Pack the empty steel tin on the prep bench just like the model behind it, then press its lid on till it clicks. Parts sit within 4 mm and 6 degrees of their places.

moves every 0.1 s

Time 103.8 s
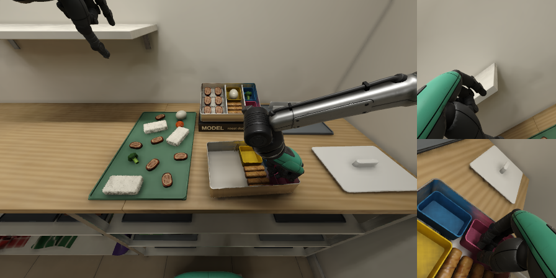C543 R549591308500600500599500510000t515541625i524555626m507554626r490542559l478541553e594505279 L444510343500582557503557418048t515496624i515410625m506456574r490460566l478461559e381523253 E500534

Rt500502500i500499500m500499500
Rt500499500i500501500m500501500
Rt500499500i500501500m500502500
Rt500498500i500502500m500502500
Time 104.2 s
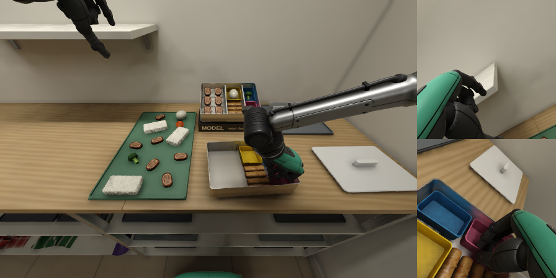C543 R549591308500600500599500510001t515539625i524556626m507556626r490542559l478541553e594505279 L444510343500582557503557418048t515496624i515410625m506456574r490460566l478461559e380523253 E500534

Rt500497500i500503500m500503500
Rt500493500i500506500m500505500r500500501l500500501
Rt500493499m500505499r500499503l501498503
Rt500495499i500503500r500498503l501499504
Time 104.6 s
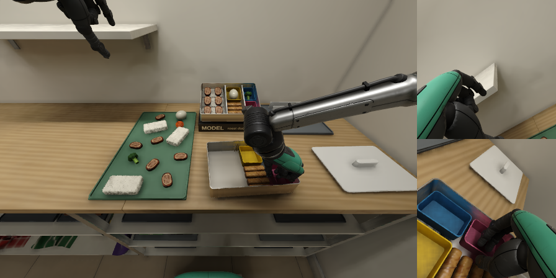C543 R549591308500600500599500510013t515533625i524561626m507561625r490541561l478540555e594505279 L444510343500582557503557418048t515496624i515410625m506456574r490460566l478461559e380523253 E500534

Rt500498499r500498503l501499504
Rr500499503l500499502
Rl500500502
hold
Rr500501501
Rr500501501
hold
Rr500500501
